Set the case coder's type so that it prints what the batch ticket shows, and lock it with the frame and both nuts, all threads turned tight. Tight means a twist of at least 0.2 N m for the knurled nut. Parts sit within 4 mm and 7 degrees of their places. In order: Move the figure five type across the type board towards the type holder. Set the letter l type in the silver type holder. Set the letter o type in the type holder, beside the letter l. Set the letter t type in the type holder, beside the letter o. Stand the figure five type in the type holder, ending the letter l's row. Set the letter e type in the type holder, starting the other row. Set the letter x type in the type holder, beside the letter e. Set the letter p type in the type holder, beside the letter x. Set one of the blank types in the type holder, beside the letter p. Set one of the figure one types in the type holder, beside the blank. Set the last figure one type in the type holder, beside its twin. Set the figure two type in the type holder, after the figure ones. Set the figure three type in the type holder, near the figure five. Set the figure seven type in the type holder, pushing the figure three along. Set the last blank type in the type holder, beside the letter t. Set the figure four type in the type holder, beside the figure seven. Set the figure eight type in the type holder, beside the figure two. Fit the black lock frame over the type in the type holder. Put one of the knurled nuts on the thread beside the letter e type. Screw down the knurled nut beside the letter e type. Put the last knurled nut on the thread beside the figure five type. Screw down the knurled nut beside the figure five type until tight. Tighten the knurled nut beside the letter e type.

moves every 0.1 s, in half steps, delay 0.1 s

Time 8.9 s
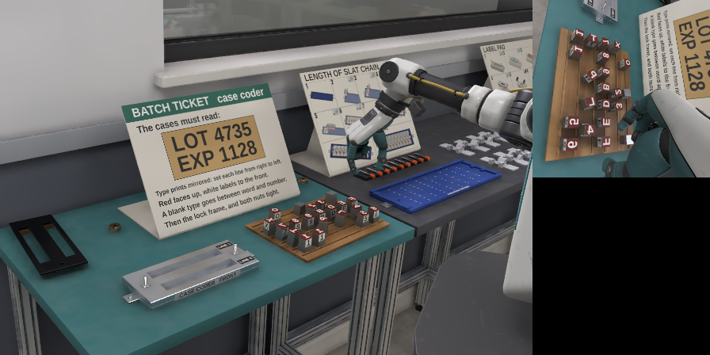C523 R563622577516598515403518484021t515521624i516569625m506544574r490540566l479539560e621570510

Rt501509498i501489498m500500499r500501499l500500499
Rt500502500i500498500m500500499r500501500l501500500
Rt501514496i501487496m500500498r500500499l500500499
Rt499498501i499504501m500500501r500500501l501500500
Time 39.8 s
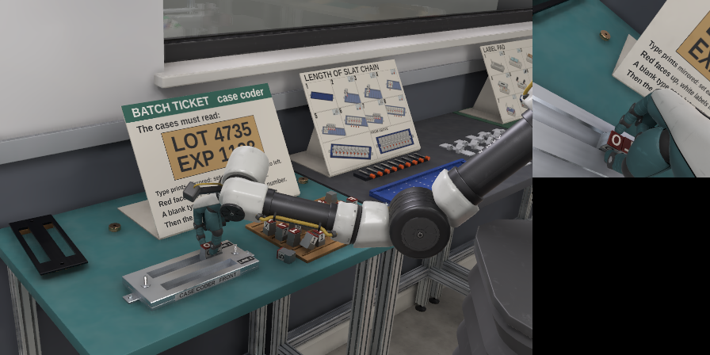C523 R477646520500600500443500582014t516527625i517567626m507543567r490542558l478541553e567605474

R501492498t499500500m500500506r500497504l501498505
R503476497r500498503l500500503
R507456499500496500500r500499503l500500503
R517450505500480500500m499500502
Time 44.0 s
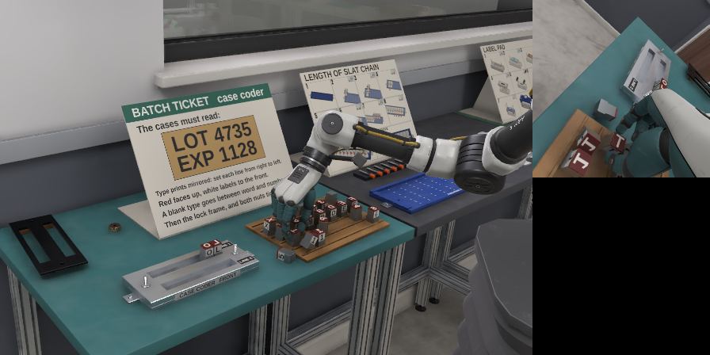C523 R521645539500600500428500431010t515529625i516564626m506543574r490540566l479539559e609598527

Rt500505500i500495500
Rt500507498i501491497m500500499
R501498498t501514495i502484494m500500497r500500497l501500498
R501494498t502521492i504479491
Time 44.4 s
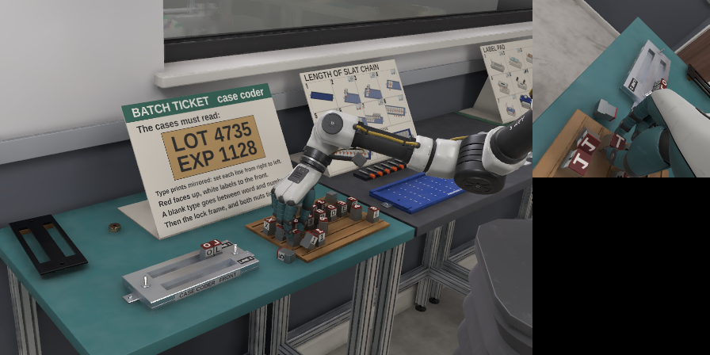C523 R521645539500600500428500431006t515531625i516561626m506543574r490540566l479539559e609598527

R499474497i503481492m500500497r500500497l501500497
R500450496500502500500t502522492i503480492m500500497r500500497l501500497
R489430491501510498500m501500497r500500497
R478424486501522498500t502521493m500500497r500500497l500500498
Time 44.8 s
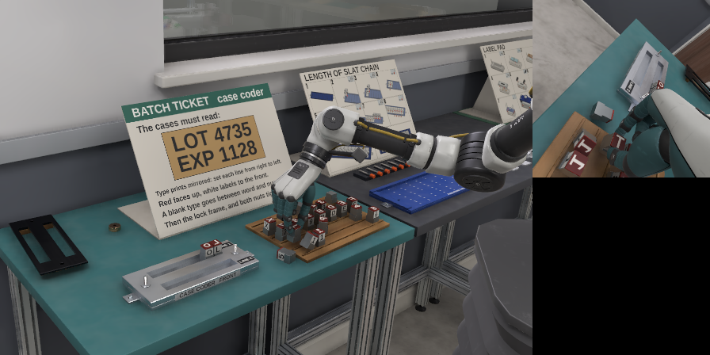C523 R521640539500600500427500432005t515532624i516560626m506543570r490540561l479539556e610595529

R459442479503536497500m500500497r500500497l500500498
R449468472503548497500
R442488467502554496500m500500497r500501498l500501498
R441494469502554496500
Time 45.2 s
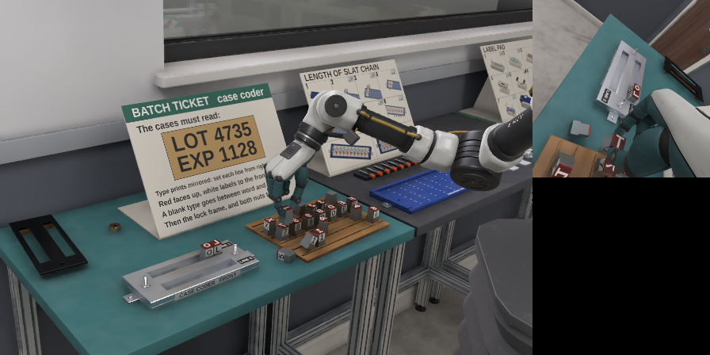C523 R513631535502600501412502453005t515532624i517560626m506544566r491540558l479539553e604600523

R441496471502554496500
R441498471502554494500t503521492m500501498r499501499l500501499
R443498470502554494500
R443496470502552494500
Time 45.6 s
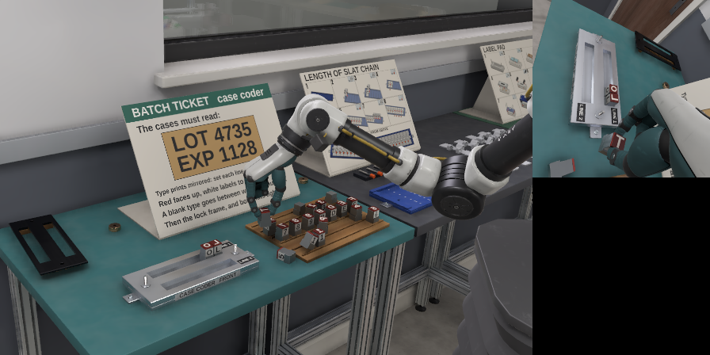C523 R501630530506600500401506487005t515532624i517560626m506544563r490541557l479541552e591607508

R443496470502554496500t503520493r500501499l500501499
R441496469502554496500
R443498470502554494500
R443496470500554494500
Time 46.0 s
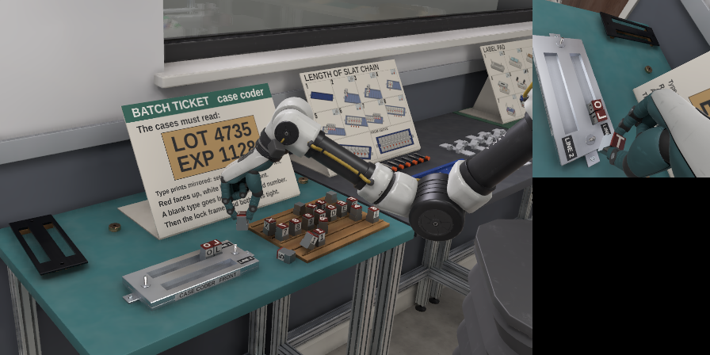C523 R490630525508600497403509523005t515532624i517560626m506545563r490542556l478542551e577608492

R443496470500554496500
R443498470500552496500
R445502471500552496500
R449508472499548497500
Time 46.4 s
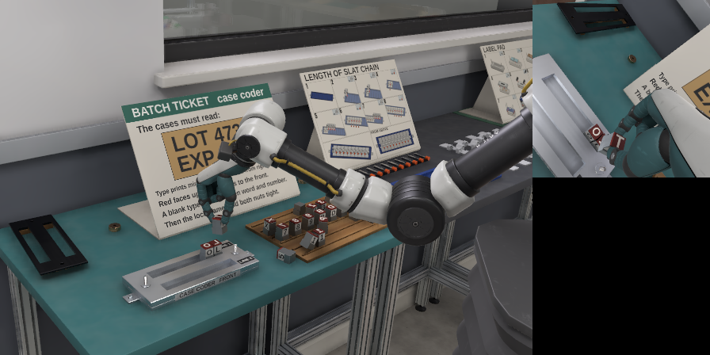C523 R479630519510599493418512556005t515532624i517560626m506545563r490542556l478542551e564601481

R460524477499540497500
R470538483501530498500
R484546491500518500500
R493542495
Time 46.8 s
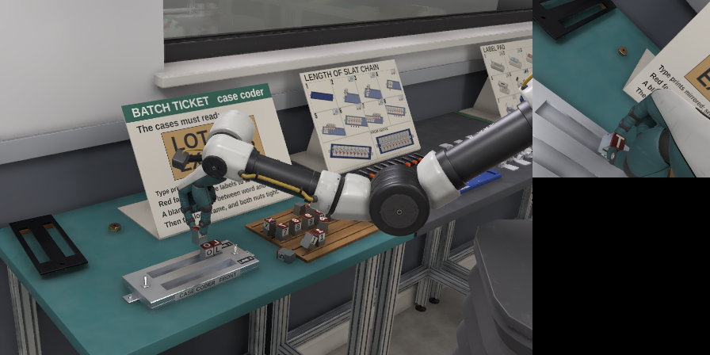C523 R471636516510599490435514574005t515532624i517560626m506545563r490542556l478542551e558596476

R503526499
Rt504521493r500501500
hold
hold
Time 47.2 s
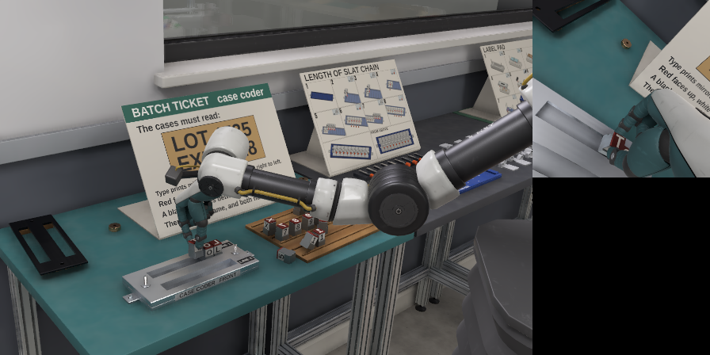C523 R470641516509599489436514575005t516532624i517560626m506545563r490542556l478542551e558596476

R502496496
R502498496
R505502498503502499500
R506506500503504499500
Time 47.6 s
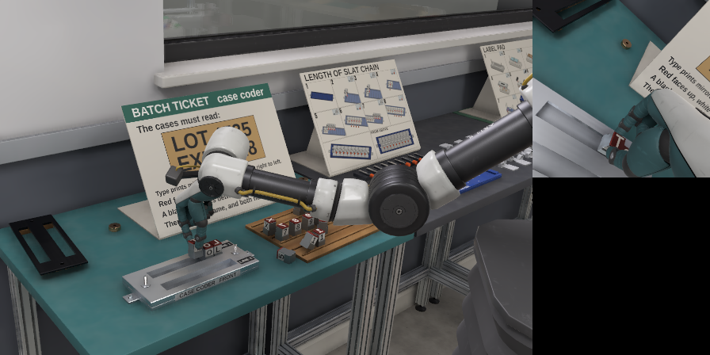C523 R470641515509599489436514575005t516532624i517560626m506545563r490543556l478542551e558596476

R506508500
R504504502504504502500
R502502501505502504500
R504500495511500509500
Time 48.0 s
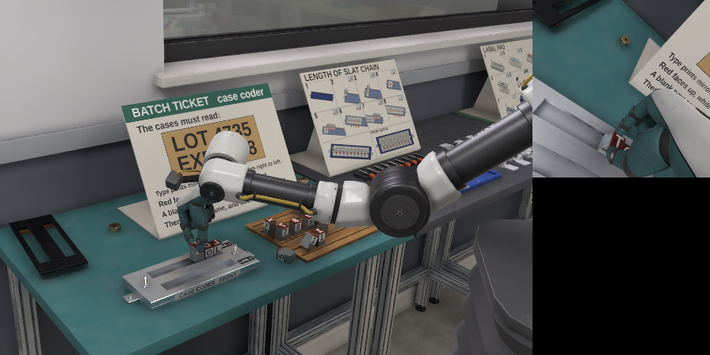C523 R471643516509599491438512577005t516532624i517560626m506545563r490543556l478542551e559597476

R508500492514500512500
R512504492514500512500
R509506495509500510500
R507506499
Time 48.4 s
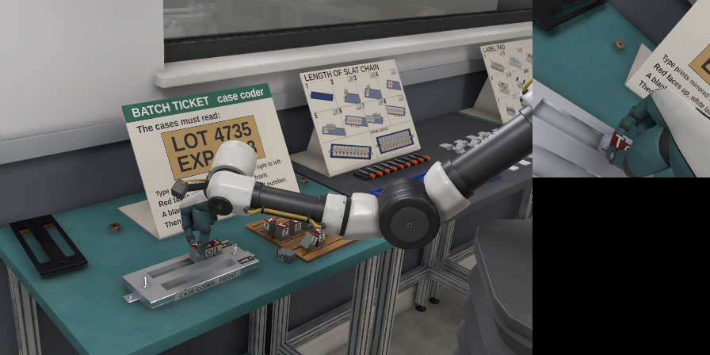C523 R472644516501600499437501578005t516532624i517560626m506545563r490543556l478542551e564603473

R506502500
R506500502
R504498500
hold
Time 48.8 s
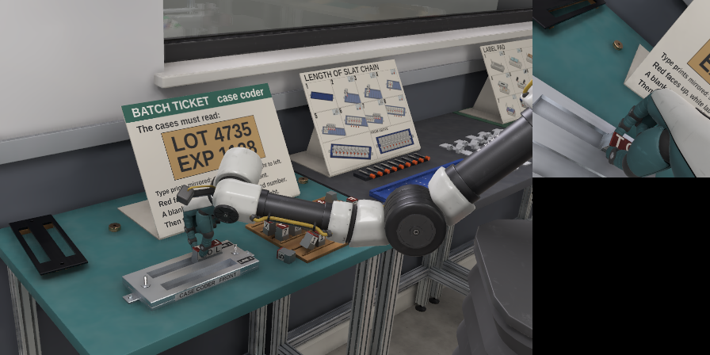C523 R473646516500600500437500578005t517532624i517560626m506545563r490543556l478542551e565603473

hold
hold
Rt502516495i502484495
Rt500505499i500495499
Rt500499500i500501500
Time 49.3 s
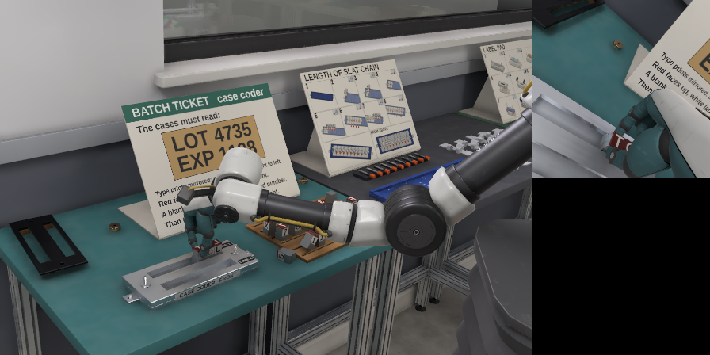C523 R473646516500600500437500578006t517532624i517561626m506545563r490543556l478542551e565603473

Rt500497500i500503500
Rt500495500i500505500
Rt499495499i499505499m500499505r500500503l500498504
Rt499497500m500498507r500499504l500499503
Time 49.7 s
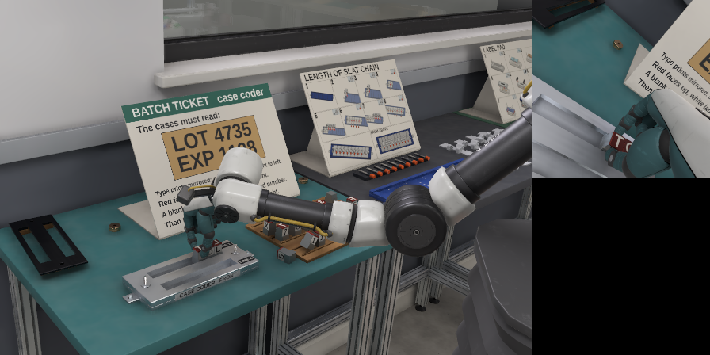C523 R473646516500600500437500578012t516528625i517565626m506544563r490543556l478542551e565603473

Rt499500500i499501500m500499507r500497505l501498506
R501492498r500498505
R503472499i499499500m500500502r500500504l500500503
R507450499500494500500m500500502r500501503l500500502
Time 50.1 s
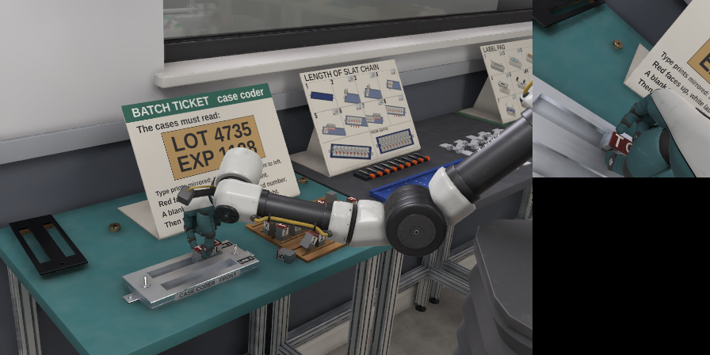C523 R473645516500600500437500578014t515527624i516568626m506543571r490540563l479539557e565603473

R518444503497478503500m500500502r500500502l500500502
R532454507493462506500m500500502
R543472511492452508500m500501502r500499501
R547484513491446507500
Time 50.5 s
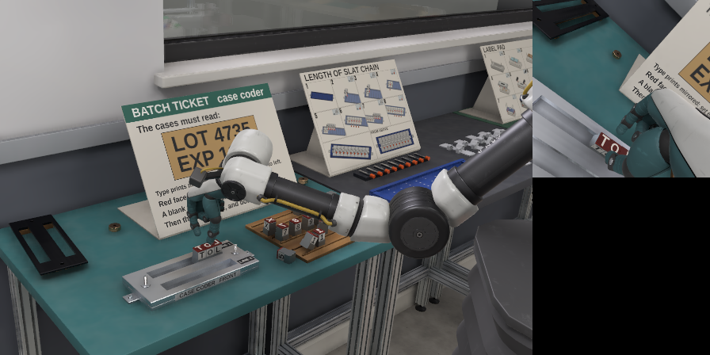C523 R477636517498600497425500566013t515527624i515567625m506543573r490540565l478539559e571608478

R545494512489444506500
R543494511489444506500
R543496511487446505500
R543496511486446503500
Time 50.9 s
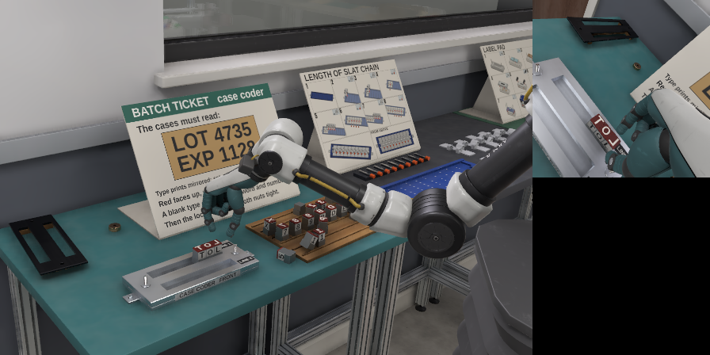C523 R485635520496599490406500534014t515527624i515567625m506543574r490540566l478539559e582611491

R543496511487446501500
R542494513487446501500
R542496513485444500500
R542496513486444498500
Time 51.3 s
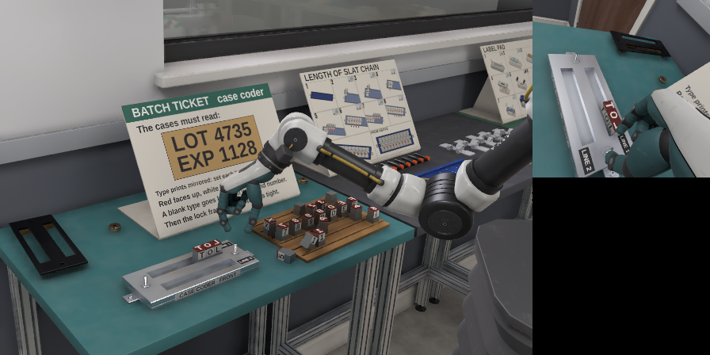C523 R493635522501598481400500498014t515527624i515567625m506543574r490540566l478539559e589607507

R542496513486446496500
R542494513486446496500
R540494512487446495500
R540494512487446495500
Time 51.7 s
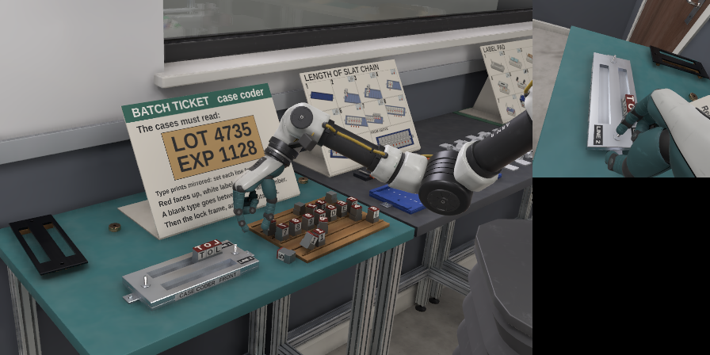C523 R502635524511596474408500462014t515527624i515567625m506543574r490540566l478539559e589600516

R539496510488448493500
R537498509490450492500
R534502508492454492500
R530508506494460493500
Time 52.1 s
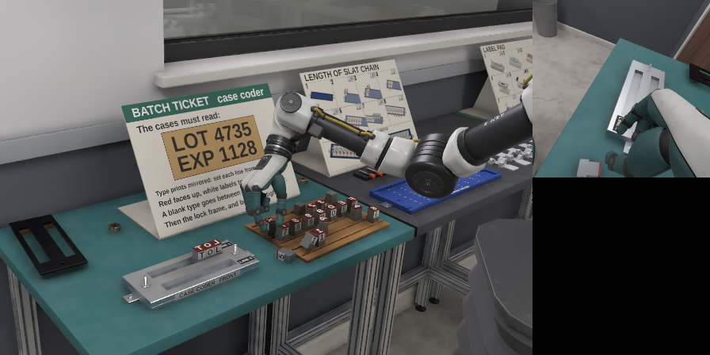C523 R510635527525593473426500432014t515527624i515567625m506543574r490540566l478539559e581594518

R523520503496470494500
R517526501498480495500
R510520498499490497500
hold
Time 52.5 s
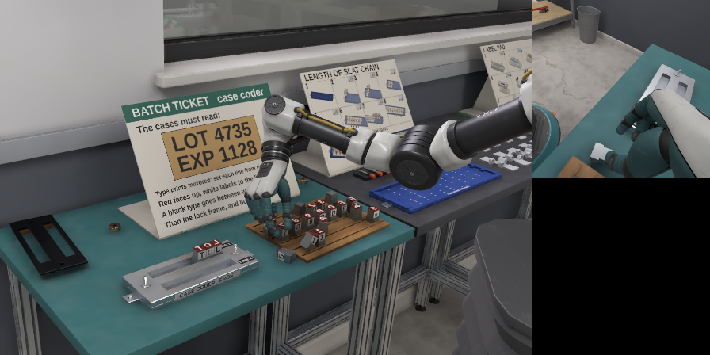C523 R514639528533591476440500420014t515527624i515567625m506543574r490540566l478539559e575591516

hold
hold
R503498497
R503504497
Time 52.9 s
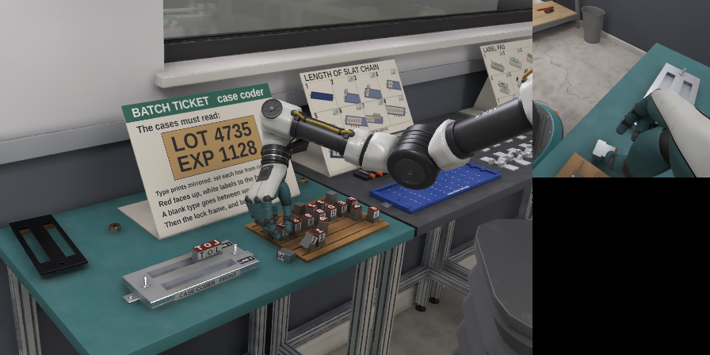C523 R514640528533591476441500420014t515527624i515567625m506543574r490540566l478539559e575591516

R502508496
R501510498
R501508498
R503508497
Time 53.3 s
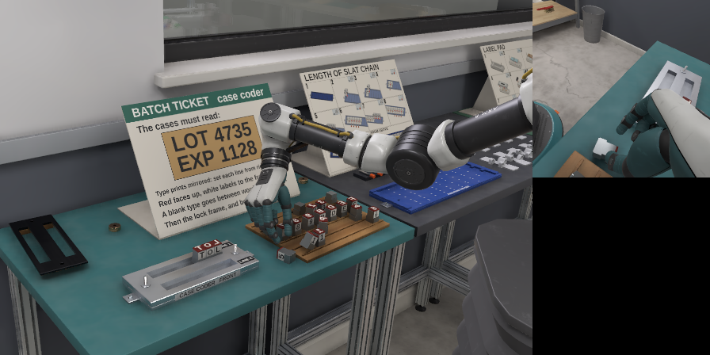C523 R514642528533591476441500420014t515527624i515567625m506543574r490540566l478539559e574591515

R503508497
R503510497
R501508498
R501508498
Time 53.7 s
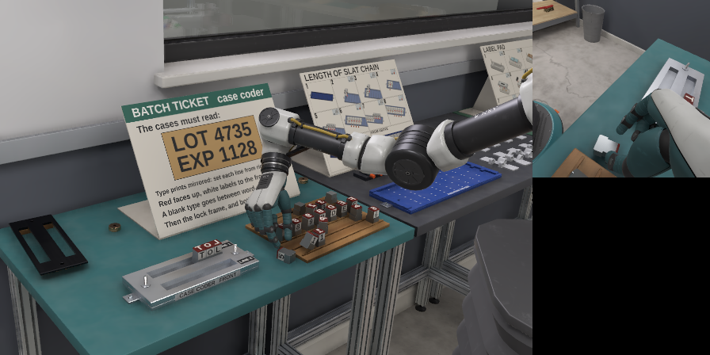C523 R514645528533591476441500420014t515527624i515567625m506543574r490540566l478539559e573591514

R502508496
R503508497
R503508497
R503508499
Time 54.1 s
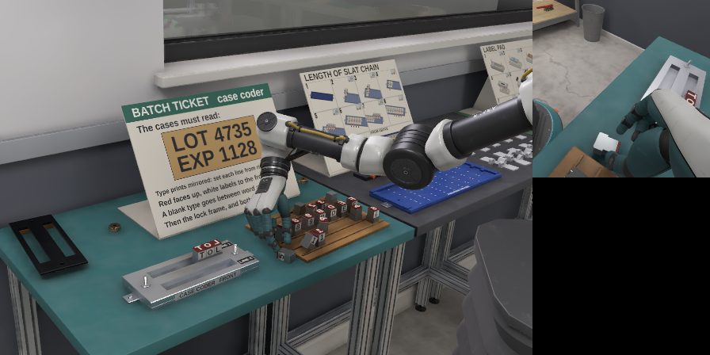C523 R514647528533591476441500420014t515527624i515567625m506543574r490540566l478539559e572591514

R502510496
R502510496
R502508496
R503506497
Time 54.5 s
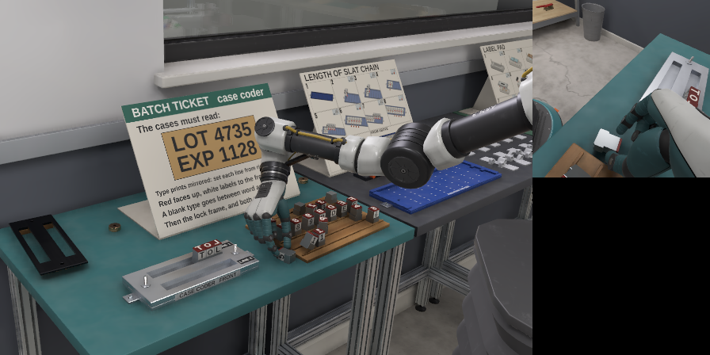C523 R514650528533591476441500420014t515527624i515567625m506543574r490540566l478539559e571590513

R503506497
R503506497
hold
R502498496
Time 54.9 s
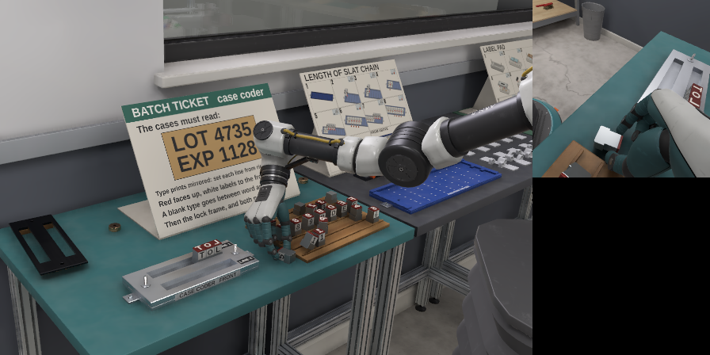C523 R514652528533591476441500420013t515527624i515567625m506543574r490540566l478539559e570589513

hold
hold
R503496497
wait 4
R505494498
hold
hold
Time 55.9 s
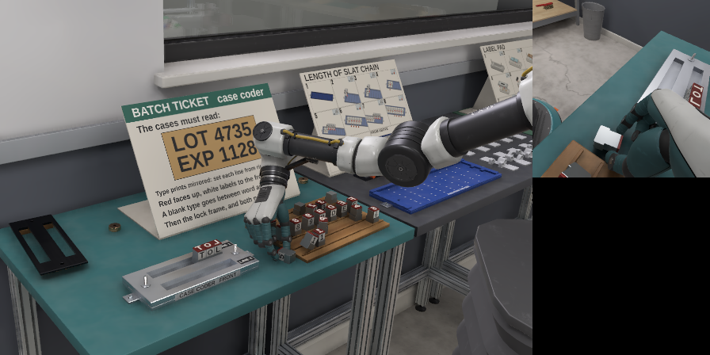C523 R514652528533591476441500420013t515527624i515567625m506543574r490540566l478539559e570589513

hold
Rt499505500i500495500
Rt500505500
Rt500505500i500494500
Rt500505500i501494500
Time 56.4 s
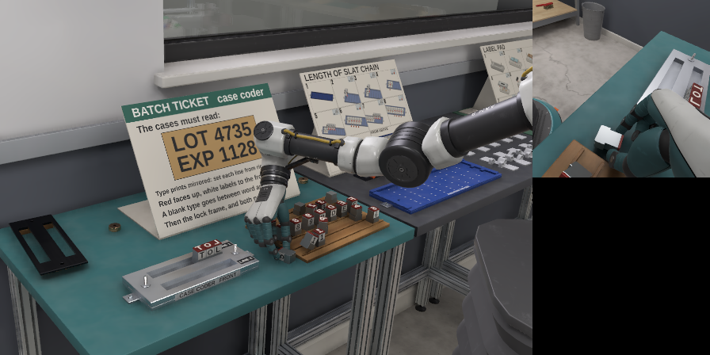C523 R514652528533591476441500420008t515531625i515563626m506543574r490540566l478539559e570589513

Rt501506498i501493498
Rt501514495i502486495m500500497r500500497l501500497
R502494494t502520492i503480492
R502474496i503482493m500500497r500500497
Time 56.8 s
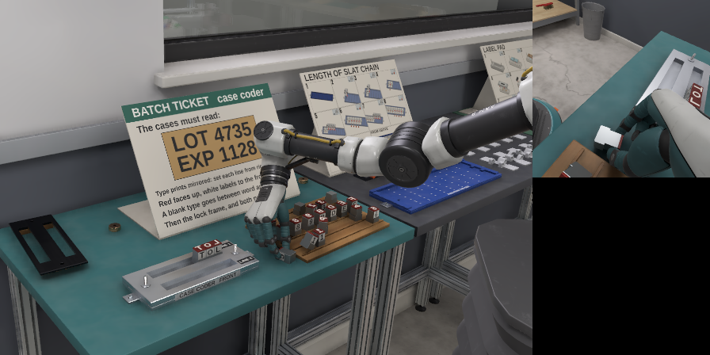C523 R514652528533591476441500420005t515532624i515561625m506544572r490540564l479539558e570590513

R502450496t502520493i503480492m500500497r500500497l501500498
R503422497501498503500m500500497l500500498
R503412493504498506500m500500497r500500497l500500498
R504430491511496515500m500500497r500500497l500500498
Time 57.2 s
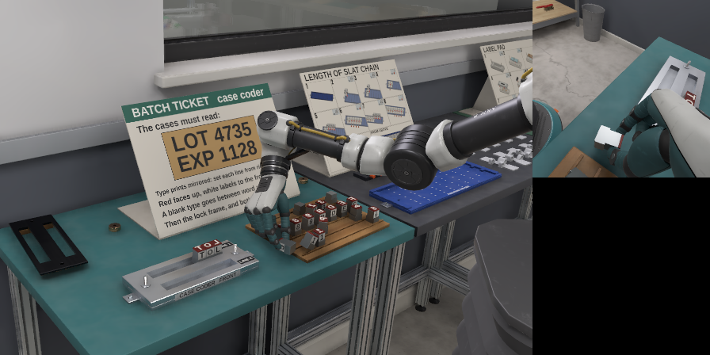C523 R514642528532592477441500419005t515533624i515561625m507544569r491540561l479539555e576592516

R506462485517494527500
R508484482521492533500m500500497r500501498l500501498
R508492482521492533500
R506494481521492533500m500500497
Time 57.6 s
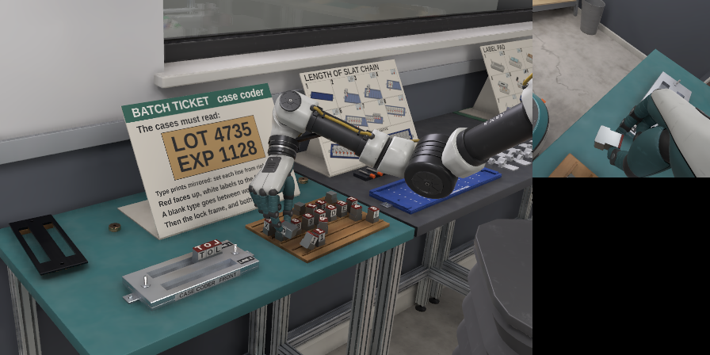C523 R514635526516598490445500417005t515533624i515561625m507544565r491540558l479540553e589599518

R505496483520492534500m500501498r499501499l500501499
R505496483520492534500
R507498483520494536500
R507498483520494536500r500502499l500501499
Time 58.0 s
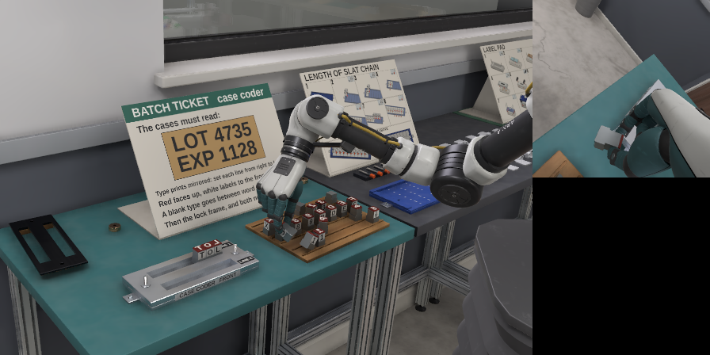C523 R514635524494600504449500414005t515533624i515561625m507545563r490541557l478541552e602602520

R507500483520492536500
R505498483520492536500
R504500484520492536500
R504500484518492536500
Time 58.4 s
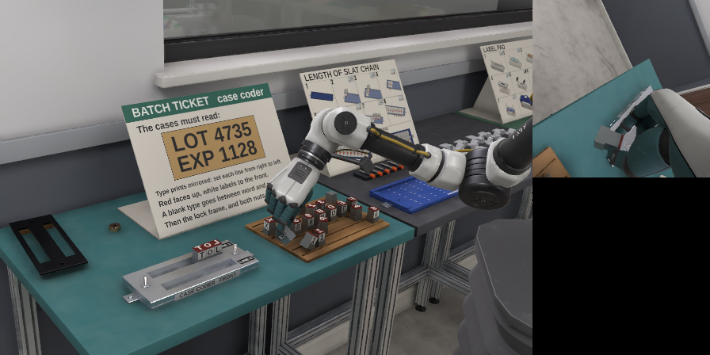C523 R514635521469594516453500412005t515533624i515561625m507545563r490543556l478542551e615603522

R504500484518492536500
R504500484517492537500
R504502484517492537500
R504502484517492537500
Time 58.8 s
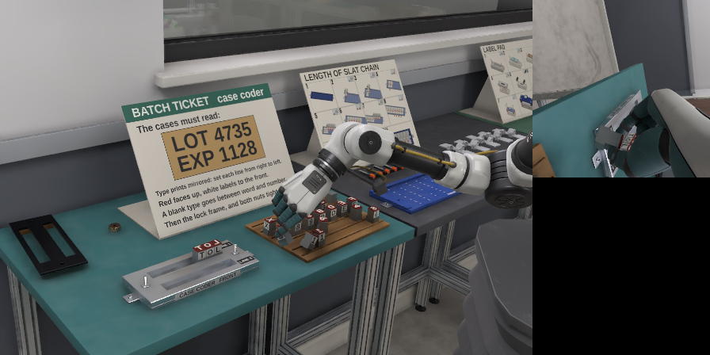C523 R514635519447581524458500409005t515533624i515561625m507545563r490543556l478542551e627603522

R502502484517492537500
R502502484514492538500
R502504486514492538500
R504506486515494537500
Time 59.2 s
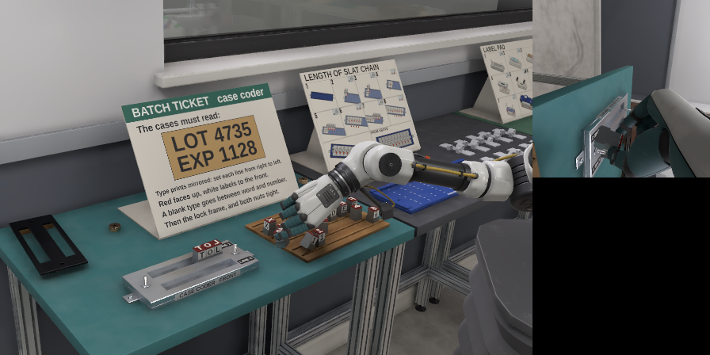C523 R514635517427562529463499407005t515533624i515561625m507545563r490543556l478542551e636603519

R501512487514494534500
R502530490511496526500
R500546494506496518500
R500552496
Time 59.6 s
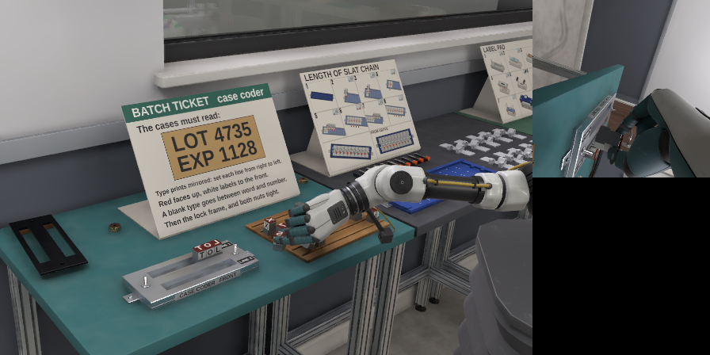C523 R514639515415543530466500406005t515533624i515561625m507545563r490543556l478542551e640606515

R497544497
R497526497
hold
hold
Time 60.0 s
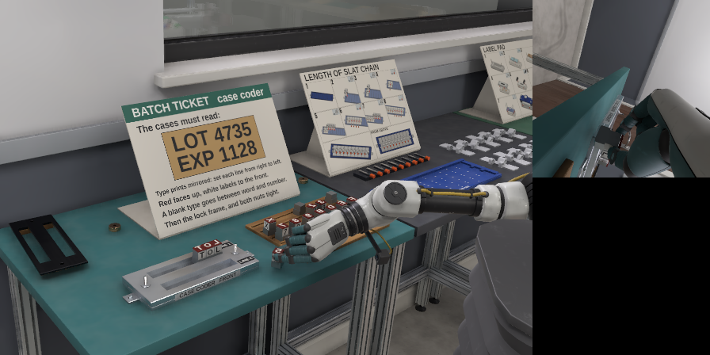C523 R514646515414541530467500406005t515533624i515561625m507545563r490543556l478542551e639608512

hold
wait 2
R496498500
hold
hold
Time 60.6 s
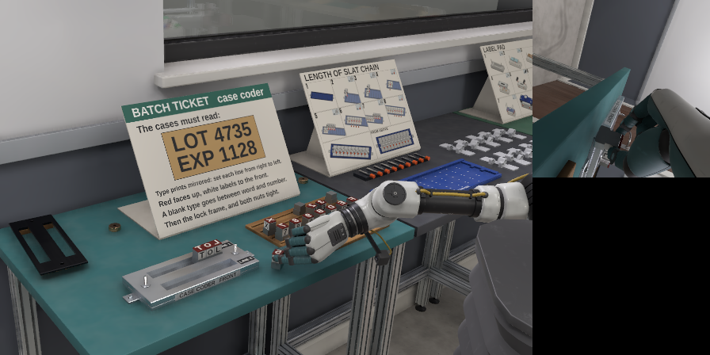C523 R513646515414541530467500405005t515533624i515561625m507545563r490543556l478542551e639608512

R499498497
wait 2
R499500497502500501500
R499504497
R499508497
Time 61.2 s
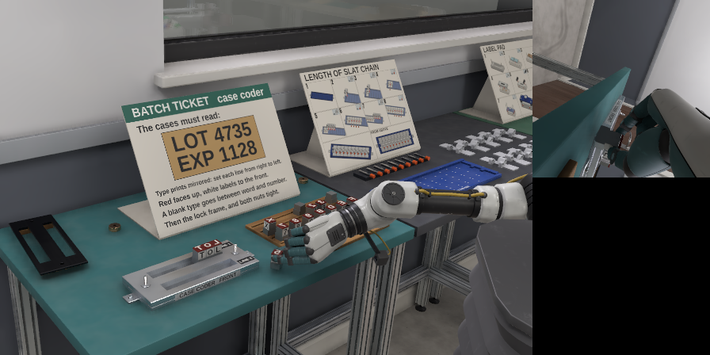C523 R513647515414541530467500405005t515533624i515561625m507545563r490543556l478542551e639608512

R498508499
R499508497
hold
hold
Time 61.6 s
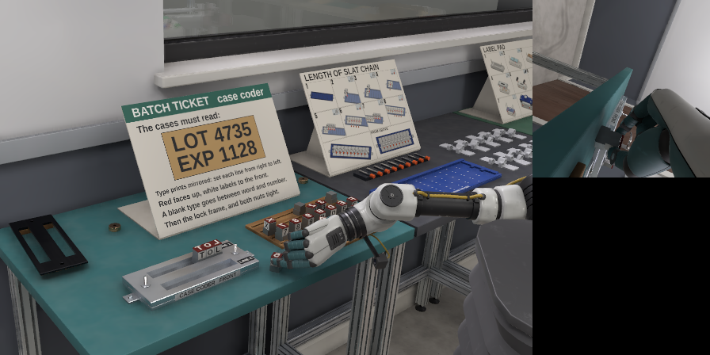C523 R513649515413540530467500405005t514533624i515561625m507545563r490543556l478542551e638609511

hold
Rt502511497i502489497
Rt500501500i500499500
Rt500498500i500502500
Rt500496500i500504500
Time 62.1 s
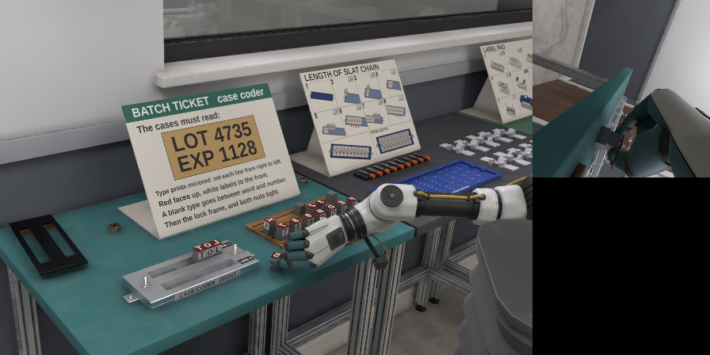C523 R513649515414540530467500405008t514531624i515562626m507545563r490543556l478542551e638609511

Rt501494500i500506500m500500502r500499502l500499501
Rt501494500i500506500m500498504r500498504l500498504
Rt501497500i500503500m500499504r500499503l501497504
Rm500499507r500499506l501499505
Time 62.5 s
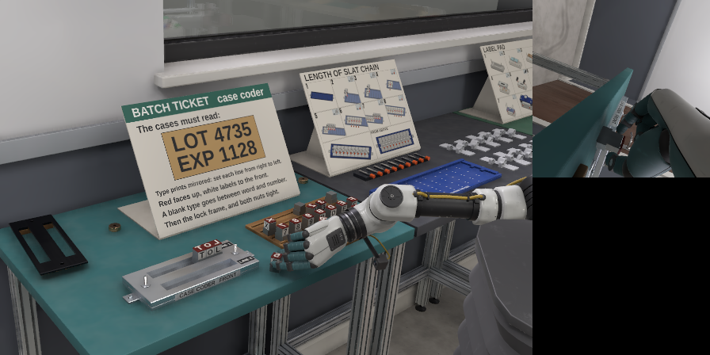C523 R513649515414541530467500405017t515525624i515569626m507544566r490541559l478540554e638609511

R498486499m499500506
R499464497m500500502r500499505l500500503
R497448497499506497500m500500502r500500502
R498446495496514490500m500500502r500500502l500500502
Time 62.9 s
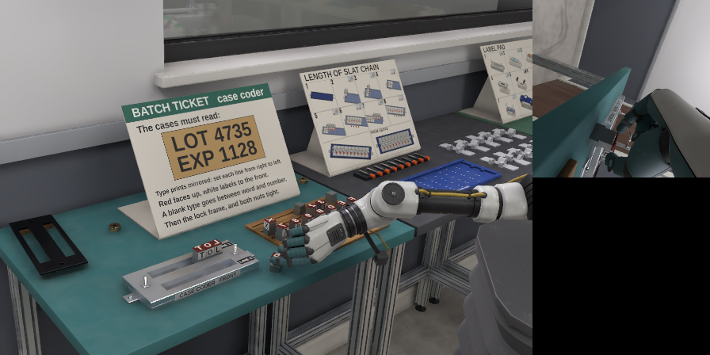C523 R513644515414541531466500406016t515525624i515569626m507543571r490540565l478539558e639608512

R496454494492522482500
R496464494488532476500m500500502
R493478495486538472500
R493486495482542471500
